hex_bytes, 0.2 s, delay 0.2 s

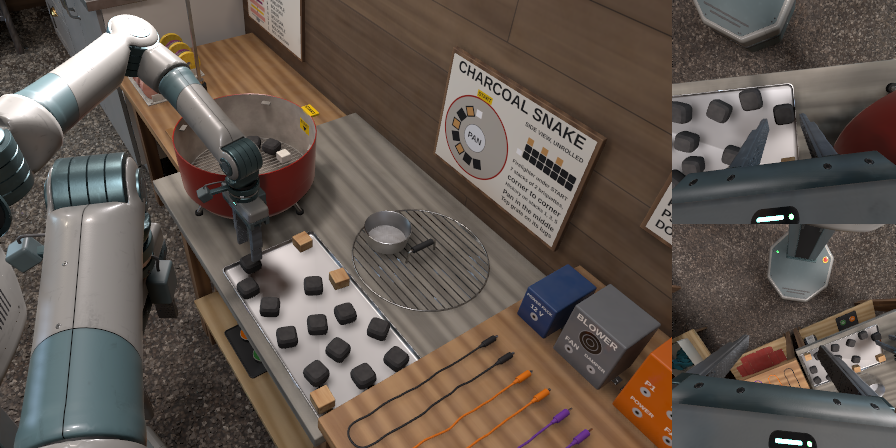R -200 592 372, 0 100 0, -1 0 100, 128. L -172 958 900, -1 100 0, -58 -1 82, 57. Base. Camera 1034, 2 70 72, 100 -3 0

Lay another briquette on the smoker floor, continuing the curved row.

8008008008008008000008008008008008008008D3800800800
